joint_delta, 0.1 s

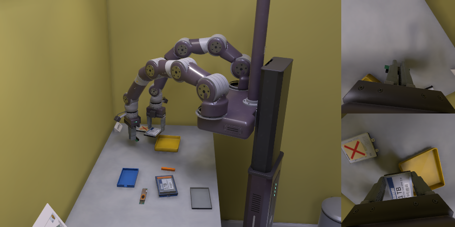R joints -15 52 34 68 0 26 -80, 481 -76 898, 0 0 -100, -100 -9 1, 69. L joints -15 73 14 55 0 38 -106, 551 57 880, 0 0 -100, 85 -52 0, 11. Torso joints 854. Base. Camera -419 1451 1736, 43 -81 -39, -88 -47 1

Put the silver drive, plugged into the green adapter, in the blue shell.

R497589450409502549501490 L504488515519501483698490 B500500500
